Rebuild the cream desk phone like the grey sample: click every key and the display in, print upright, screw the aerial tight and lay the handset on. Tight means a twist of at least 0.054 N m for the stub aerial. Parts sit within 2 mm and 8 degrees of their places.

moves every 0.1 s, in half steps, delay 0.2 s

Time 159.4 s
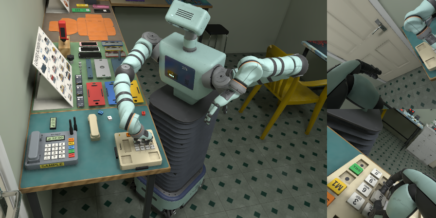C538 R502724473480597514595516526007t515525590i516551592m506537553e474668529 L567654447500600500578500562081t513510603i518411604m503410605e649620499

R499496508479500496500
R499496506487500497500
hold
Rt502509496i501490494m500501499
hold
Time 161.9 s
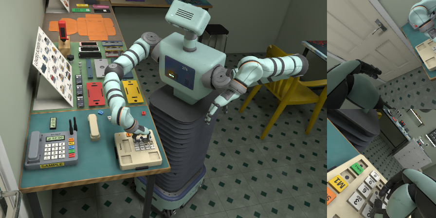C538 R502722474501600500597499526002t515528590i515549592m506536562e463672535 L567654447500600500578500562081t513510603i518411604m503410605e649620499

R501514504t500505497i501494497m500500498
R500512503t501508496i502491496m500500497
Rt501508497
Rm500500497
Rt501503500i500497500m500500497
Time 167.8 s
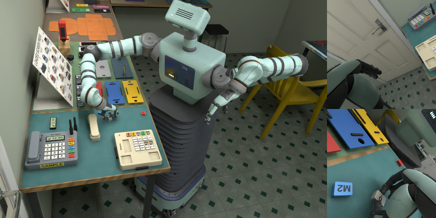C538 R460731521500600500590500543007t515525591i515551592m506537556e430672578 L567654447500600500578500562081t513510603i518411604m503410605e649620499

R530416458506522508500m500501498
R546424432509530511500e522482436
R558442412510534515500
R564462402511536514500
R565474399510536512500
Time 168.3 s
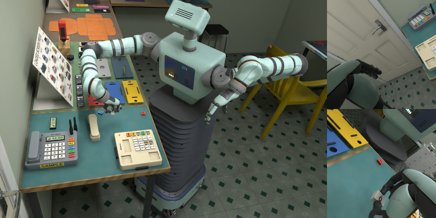C538 R467713509493600506597506526007t515525591i515551592m506538553e434665565 L567654448500600500578500562081t513510603i518411604m503410605e649620499

R559484408509530511500
R552490422506524508500
R539496443502516506500
R525498464500510503500
R511498486498504501500
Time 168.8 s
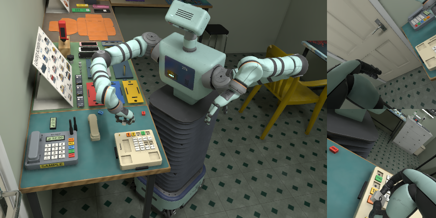C538 R482708486486597519599514500007t515525591i515551592m506538553e449663545 L567654447500600500578500562081t513510603i518411604m503410605e649620499

R503498497
hold
hold
B500500501
B498497510
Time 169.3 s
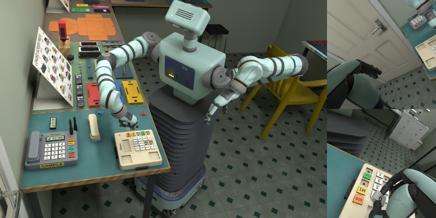C538 R486708480486597520599515496007t515525591i515551592m506538553e454662541 L567654447500600500578500562081t513510603i518411604m503410605e649620499

B494493526
B491488542
B489485554
B488483560
B488483559
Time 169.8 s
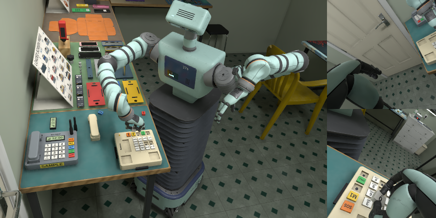C538 R496708478483597518598516508007t515525591i515551592m506538553e457662534 L582654455500600500570500571081t513510603i518411604m503410605e656620516

B489485553
B491489541
B495494523
hold
hold
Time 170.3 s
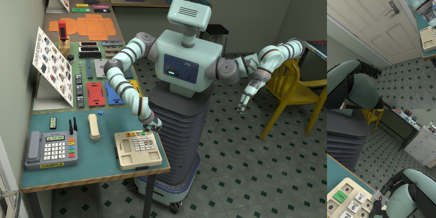C538 R512708477480597515596516525007t515525591i515551592m506538553e464662526 L599654469500600499557500582081t513510603i518411604m503410605e663620540

hold
hold
hold
hold
Rt500510496i502490494
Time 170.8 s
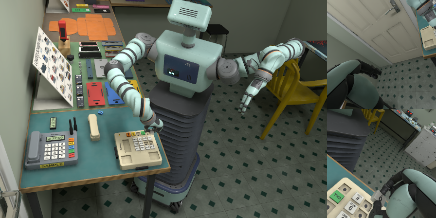C538 R512708477480597515596516525007t515525591i515551592m506538553e464662525 L600654469500600500557500582081t513510603i518411604m503410605e663620542

hold
hold
hold
R501510502
R503526501
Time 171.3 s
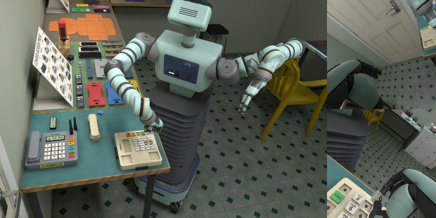C538 R512708477480597515596515525007t514525591i515551592m506538553e464662525 L600654469500600500557500582081t513510603i518411604m503410605e663620542

R503542501
R501550502
R499538503
R497524503
R500512504500500500500
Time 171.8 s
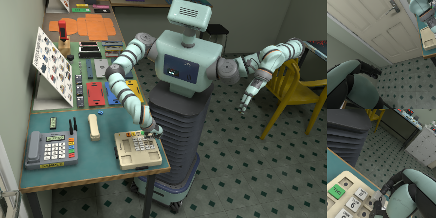C538 R513718476480597515596515525007t514525591i515551592m506538553e465667525 L600654469500600500557500582081t513510603i518411604m503410605e663620542

R500506504
hold
hold
hold
R499502503
R500506504
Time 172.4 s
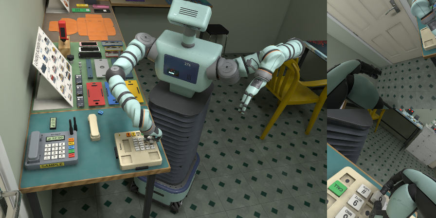C538 R513721477480597515596515525007t514525591i515551592m506538553e466670525 L600654469500600500557500582081t513510603i518411604m503410605e663620542

R500506504
R499504503
R503502501
R506500500499500498500
R503500503493500492500
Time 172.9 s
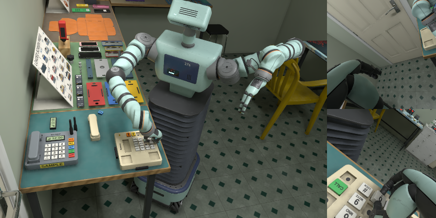C538 R513723477480597515596515525007t514525591i515551592m506538553e466671525 L600654469500600500557500582081t513510603i518411604m503410605e663620542

R500502504483502485500
R496502506480502482500
R496498506481500484500
R497496503487500490500
hold
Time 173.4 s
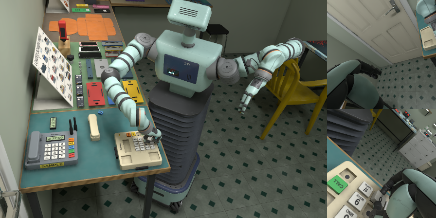C538 R513724477491600503597508523007t514525591i515551592m506538553e460675529 L600654469500600500557500582081t513510603i518411604m503410605e663620542

hold
hold
Rt500507497i502492496
Rt500503499i501497499
Rt500499500i500501500
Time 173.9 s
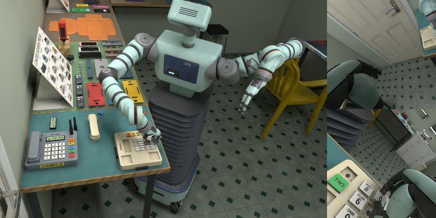C538 R513724476494600500597506523007t514525591i515551592m506538553e457676531 L600654469500600500557500582081t513510603i518411604m503410605e663620542

Rt500498500
Rt500497500i499502500
Rt500497500i500502500
Ri500503500
Rt500499500i500503500m500499503
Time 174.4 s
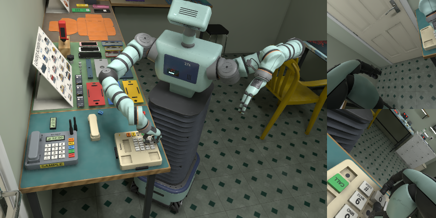C538 R513724476494600500597506523011t514522591i515553592m506538553e457676531 L600654469500600500557500582081t513510603i518411604m503410605e663620542

Rt500501500i499503500m500499506
R499490503500498496500m500498506
R499482503501496491500t500503500i500497500m499499507
R497482503499494492500t501505500i501495500
R496488506500496494500t501505500i501495500
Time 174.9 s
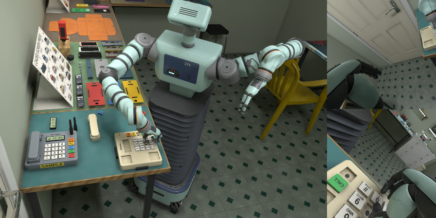C538 R513723476496600500597504524012t514522591i514557592m506536558e457676531 L600654469500600500557500582081t513510603i518411604m503410605e663620542

Ri500495500m500501501
Ri500496500
R499500503t500502500
R499504503
R499508503t499502500
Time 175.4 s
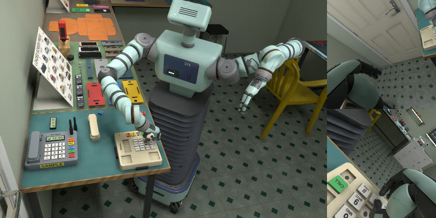C538 R513721477500600500597500526003t515527591i515549592m505537562e456676531 L600654469500600500557500582081t513510603i518411604m503410605e663620542

R499512503t500500499i501498499
R499514503t500503497i501495497m500500499
R499514503t500500499i500499500m500500501
R499512503t500504499i500497499m500500499
R496510502t501507499i501495499m500500497
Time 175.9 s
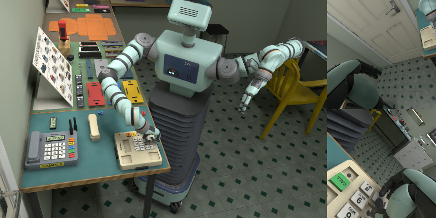C538 R513724477500600500597500526000t514529589i516546590m505537562e456677531 L600654469500600500557500582081t513510603i518411604m503410605e663620542

Rt501509497i501494497m500500497
Ri501494498m500500497
R494504502500498500500
R494488502500496500500t500499501i500500501
R493468509500490500500t499490503i498510503m500500502
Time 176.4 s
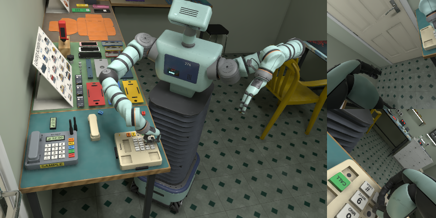C538 R514724477500600500596500527000t515535587i516544588m505537558e457678531 L600654469500600500557500582081t513510603i518411604m503410605e663620541

R494448537500474500500t499483503i497517503m500500502
R490444567500456500500t499486501i497516502
R486460583500444500500t500490501i499510501m500500502
R483480591500440500500t500495500m500500503
R482492589502438499500m500500502
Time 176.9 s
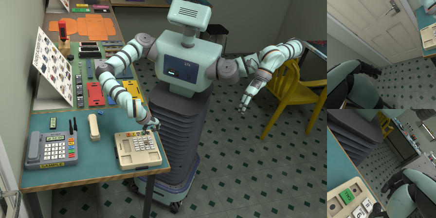C538 R511715486500600499587501550015t514520590i514559591m505537560e453671532 L600654469500600500557500582081t513510603i518411604m503410605e663620542

R484500587503436501500
R485502586503436501500
R483504587503438501500
R484506588503438501500
R483504591503438501500
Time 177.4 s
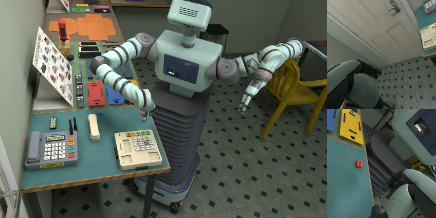C538 R507714510500600499544501590020t514517590i514562592m505537562e446665536 L600654469500600500557500582081t513510603i518411604m503410605e663620542

R482504589503444501500e489490509
R484504582503454501500
R488504565503468501500
R492502544502480499500
R496500523502490499500
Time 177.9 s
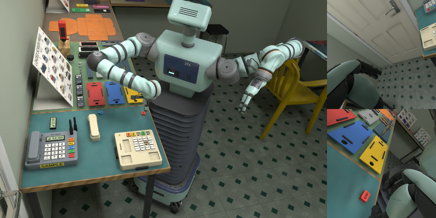C538 R503716533500600499495501600020t514517590i514562592m505537562e443661539 L600654469500600500557500582081t513510603i518411604m503410605e663620542

hold
R499498503
hold
R499500503
R497514503
R495530504500498500500
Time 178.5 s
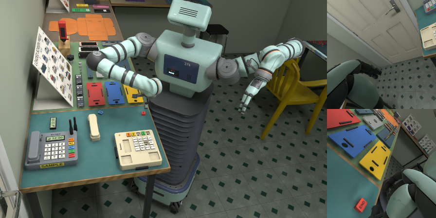C538 R502717537500600500488500599020t514517590i514562592m505537562e442661539 L600654469500600500557500582081t513510603i518411604m503410605e663620542

R496546502
R498556501
R499546503
R500530504
R500514504
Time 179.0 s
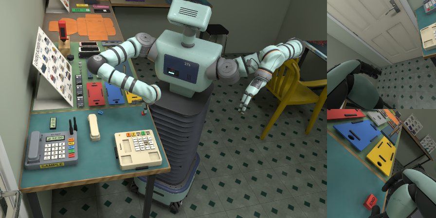C538 R502727537500600501488499599020t514517590i514562592m505537562e443666539 L600654469500600500557500582081t513510603i518411604m503410605e663620542

hold
R499498503
Rt500503500i500497500
R498498501t500505500i500495500
Ri500495500
R499498503i500495500
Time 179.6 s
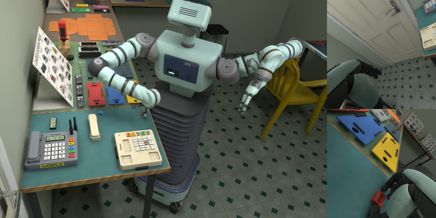C538 R502732537500600500488500599020t514517590i514561592m505537562e443669539 L600654469500600500557500582081t513510603i518411604m503410605e663620542

Ri501495500
Rt501502500i501495500
Rt500499500i500499499
Rt500502499i500497498m500500499
Rt500506497i501494496m500500497
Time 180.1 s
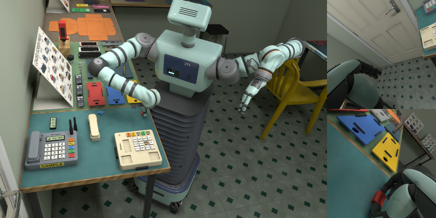C538 R502732537500600500488500599011t514521591i515554592m505537562e443669539 L600654469500600500557500582081t513510603i518411604m503410605e663620542

Rt501509497i502491496
Rm500500497
Rt501509497i502489496m500500497
hold
Rm500500497
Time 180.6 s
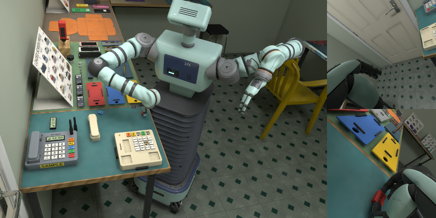C538 R502732537500600500488500599010t514523590i515554591m505537559e443669539 L600654469500600500557500582081t513510603i518411604m503410605e663620542

hold
R499494503
R499478503498500501500m500500498
R501456497499498503500
R505434476496496506500
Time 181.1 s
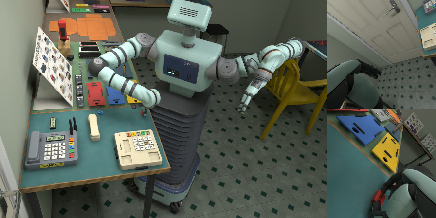C538 R502731537500600500488500599010t515523591i515554592m505537556e443669539 L600654469500600500557500582081t513510603i518411604m503410605e663620542

R510424451493494509500m500501498
R515440420489494511500
R518462396488492513500
R520482386488492513500
R520498386486492514500
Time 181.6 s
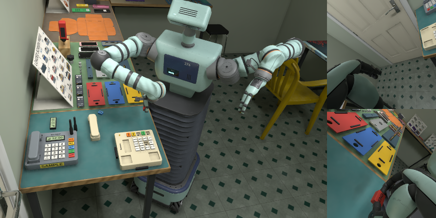C538 R504715522492600493483505598010t515523591i515554592m505538553e454652531 L600654469500600500557500582081t513510603i518411604m503410605e663620542

R515512399486492512500
R512520417489494509500
R507526449491496506500
R501528482
R498520496
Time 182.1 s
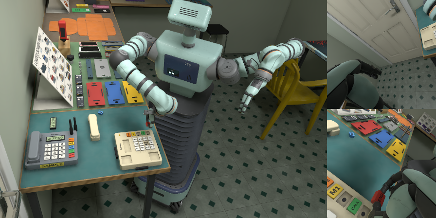C538 R508717494482597484476511596010t515523591i515554592m505538552e473649523 L600654469500600500557500582081t513510603i518411604m503410605e663620542

R498508501
R499502503
R499498503497500499500
R499498503
hold
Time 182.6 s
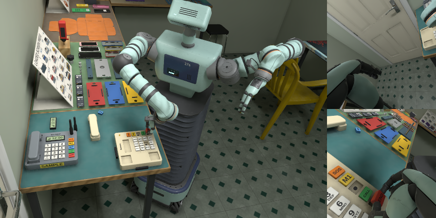C538 R509721493482597483475513596010t515523591i515554592m505538552e474651523 L600654469500600500557500582081t513510603i518411604m503410605e663620542

hold
hold
R500502504
R502506504
R501508502
R499506503
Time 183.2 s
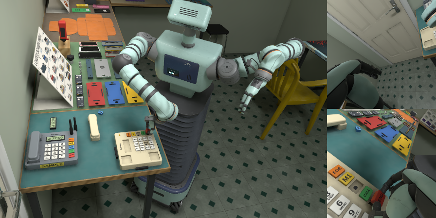C538 R509722493482597482475513596010t515523591i515554592m505538552e473652523 L600654469500600500557500582081t513510603i518411604m503410605e663620542

R500502506
R502500510501500497500
R500500506507500491500
R497500503514498481500
R497502503514498477500
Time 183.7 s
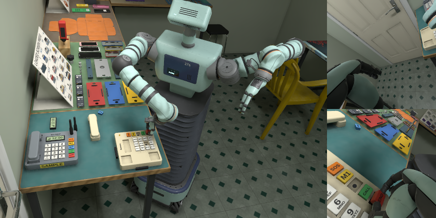C538 R509724493484597483476513596010t515523591i516554592m505538552e473653523 L600654469500600500557500582081t513510603i518411604m503410605e663620542

R496500502515498479500
R497498503510498487500
R500498504
hold
hold
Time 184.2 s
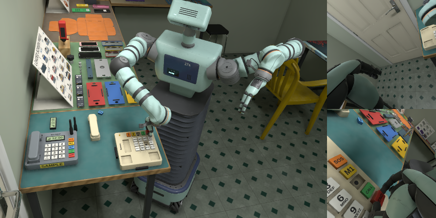C538 R509724493500600494475505597010t515523591i516553592m505538552e471656523 L600654469500600500557500582081t513510603i518411604m503410605e663620542

Rt500505498i500495498
Rt500501500i500499500
Rt500499500i500501500
Rt500498500i500502500
Rt500497500i500502500
Rt499497500i500503500
Rt499496500i500503500
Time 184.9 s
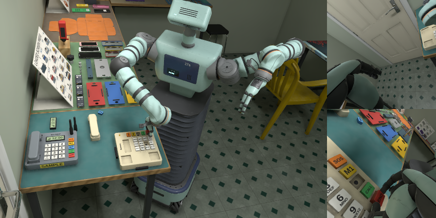C538 R509724493500600494475505597012t515521591i515555592m505538552e471656523 L600654469500600500557500582081t513510603i518411604m503410605e663620542

hold
Rt500500499
Rt500502500
R499492503502500499500
R499484503506498500500
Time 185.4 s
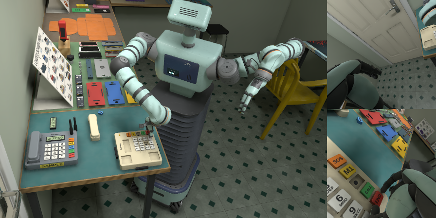C538 R509724494500600494475505597018t514517591i515558592m505538552e471656523 L600654469500600500557500582081t513510603i518411604m503410605e663620542

R498482501506498500500t500505499i499494499m500499510
R497486499506498500500t501511499
R497492499504498500500t501511499i500494499
Rt500508500i500495500
Rt500503500
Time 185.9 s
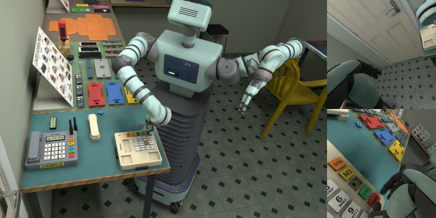C538 R509721493500600500474500597007t515525590i515553592m505536561e473654523 L600654469500600500557500582081t513510603i518411604m503410605e663620542

R499500503t499495499i500497499
R499506503t500495500i500498500
R499512503t500500501
R499514503t500502500
R499514503t500504500i500499500
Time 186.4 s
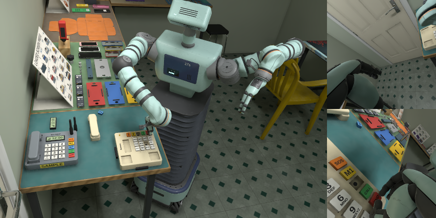C538 R509723493500600500474500597004t514526590i515549592m505537562e474654522 L600654469500600500557500582081t513510603i518411604m503410605e663620542

R498514505t500502499i500497499
R497512503t501505498i501494498m500500498
R498512501t501508496i501492496m500500497
Rt501507497
Ri501494499m500500497
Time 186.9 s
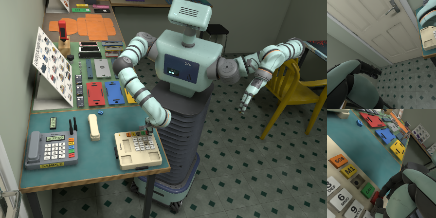C538 R509724494500600500474500597000t515530588i516546589m505537561e474656522 L600654469500600500557500582081t513510603i518411604m503410605e663620541

R498496501500498500500t500501501i500498501m500500499
R498478501500496500500t500494503i499506503m500500501
R483458511500490500500t499489502i498516503
R457444528500482500500t499485503i498518503m500500502
R432450545499472498500m500500502e439448529
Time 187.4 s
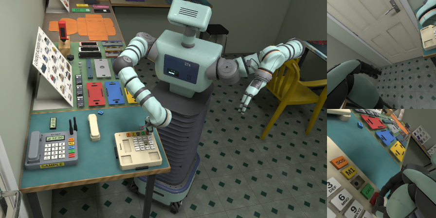C538 R508722493499600500472500596000t515531588i516546589m505537559e474654522 L600654468500600500557500582081t513510603i518411604m503410605e663621541

R413468557500462500500t499492502m500500502e427458538
R401486560503458501500t499496500i499502500m500500502
R399496560503454501500
R399502560503452501500
R400504562501452502500
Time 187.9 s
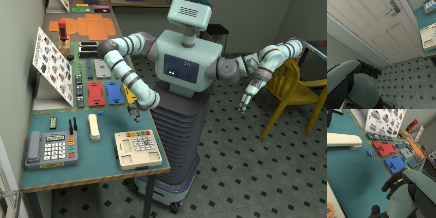C538 R487713506500600499443501582019t514517591i514562592m505536562e456641532 L600654469500600500557500582081t513510603i518411604m503410605e663620542

R400506562501454502500
R398506563503456501500
R405504558503460501500
R419504550501470502500
R437504541501478502500
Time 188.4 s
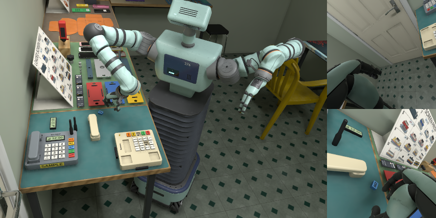C538 R459715523500600500413500550020t513517590i514562592m505536562e438632551 L600654469500600500557500582081t513510603i518411604m503410605e663620542

R456502529501486502500
R474498517501492502500
R490498508
R499498503500500500500
hold
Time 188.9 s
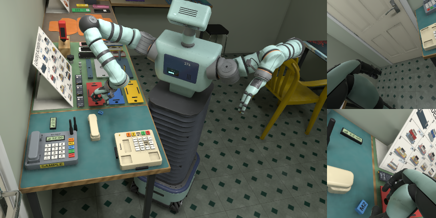C538 R446716530500600500406500535020t513517590i514562592m505536562e430630567 L600654469500600500557500582081t513510603i518411604m503410605e663620541

hold
R502514504
R502532504
R502548504
R501556502
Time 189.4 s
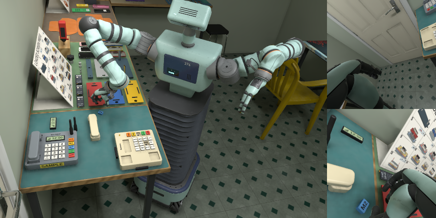C538 R446720530500600500407500536020t513517590i514562592m505536562e429632565 L600654469500600500557500582081t513510603i518411604m503410605e663620542

R499548503
R499532503
R499514503
hold
hold
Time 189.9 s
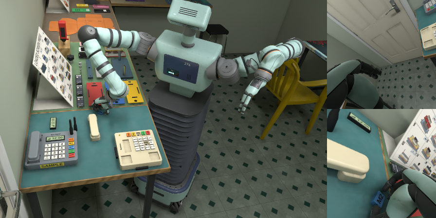C538 R446731530500600500407500536020t513517590i514562592m505536562e429639560 L600654469500600500557500582081t513510603i518411604m503410605e663620542

Rt501503500i501497500
R501498502t501505500i501495500
hold
Ri500495500
Rt500502500i500495500
Rt500502500i500495500
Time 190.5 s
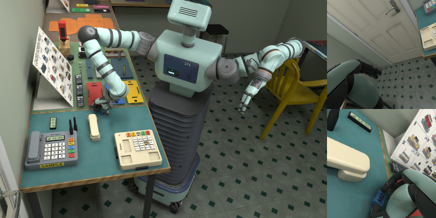C538 R446732531500600500407500535014t514520591i514558592m505536562e429640560 L600654469500600500557500582081t513510603i518411604m503410605e663620542

Rt500498500i500499500
Rt500502499i501497498m500500499
Rt500506497i501493496m500500497
Rt501510496i502492495
Rt501508497i501492496m500500497
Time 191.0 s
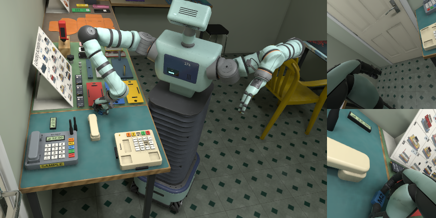C538 R446732531500600500406500535012t514521591i515554592m505536562e429640560 L600654469500600500557500582081t513510603i518411604m503410605e663620542

Rt501510497i502490496m500500497
hold
Rm500500497
hold
R501494502
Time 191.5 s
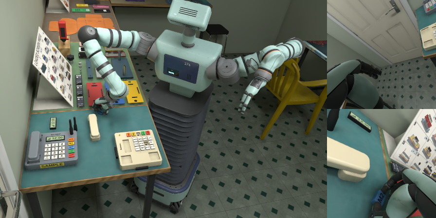C538 R446732531500600500407500535010t515523591i515554592m505537557e429640560 L600654469500600500557500582081t513510603i518411604m503410605e663620542

R501478502500502500500m500500498
R504458498498506501500
R517438489496516500500
R535424475493526499500t501509496m500501498
R558434457491534499500
